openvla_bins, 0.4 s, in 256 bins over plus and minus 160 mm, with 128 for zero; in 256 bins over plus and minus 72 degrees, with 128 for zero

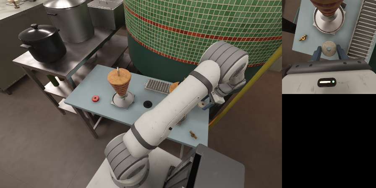R 387 64 822, -37 58 72, 1 -77 63, 51. Base. Head -61 50. Camera 1587, 0 -64 -77

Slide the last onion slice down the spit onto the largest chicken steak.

110 47 94 128 119 118 116 128 128 128 128 128
